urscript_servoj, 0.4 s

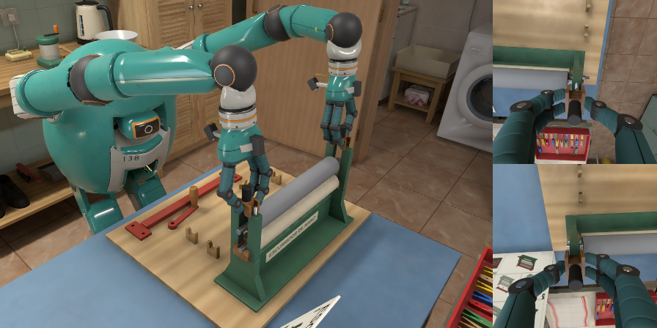R joints 136 29 -103 26 -60 94 109, 680 -97 241, 13 2 -99, -10 99 1, 22, tips 0 -20 145, 12 20 147, -12 20 146. L joints 137 55 -102 57 -65 90 123, 650 230 245, 14 1 -99, -9 100 -1, 22, tips 0 20 145, 12 -19 146, -12 -19 146. Torso joints 409. Base. Camera 1087 -497 671, -61 59 -53, 69 73 3
servoj([2.3729, 0.5077, -1.7921, 0.4613, -1.0428, 1.6324, 1.9003]) # right
rq_move(210) # right
set_thumb([0.000, -0.020, 0.145]) # right
set_index([0.012, 0.020, 0.147]) # right
set_middle([-0.012, 0.020, 0.146]) # right
servoj([2.3981, 0.9626, -1.7793, 0.9861, -1.1377, 1.5667, 2.1409]) # left
rq_move(211) # left
set_thumb([0.000, 0.020, 0.145]) # left
set_index([0.012, -0.019, 0.146]) # left
set_middle([-0.012, -0.019, 0.146]) # left
set_torso([0.409])
set_base([0.000, 0.000, 0.0000])

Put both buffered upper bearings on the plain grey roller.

servoj([2.3701, 0.5276, -1.7923, 0.5094, -1.0440, 1.6114, 1.9225]) # right
rq_move(240) # right
set_thumb([0.000, -0.006, 0.140]) # right
set_index([0.012, 0.008, 0.143]) # right
set_middle([-0.012, 0.009, 0.142]) # right
servoj([2.3899, 0.9687, -1.7801, 1.0017, -1.1409, 1.5546, 2.1468]) # left
rq_move(240) # left
set_thumb([0.000, 0.003, 0.138]) # left
set_index([0.012, -0.004, 0.141]) # left
set_middle([-0.012, -0.004, 0.141]) # left
